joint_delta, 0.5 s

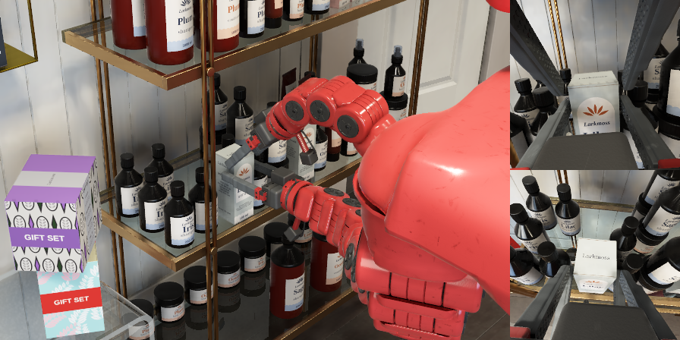R joints -27 16 29 20 41 -30 9, 785 -156 677, 67 5 -74, 7 -100 0, 66. L joints -60 19 12 4 -89 -14 108, 796 -154 639, 100 7 -3, 7 -100 0, 64. Torso joints 352. Camera -330 813 1496, 65 -58 -50, -66 -75 1

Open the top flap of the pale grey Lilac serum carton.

R503501499500504499495488 L497500502500504500497490
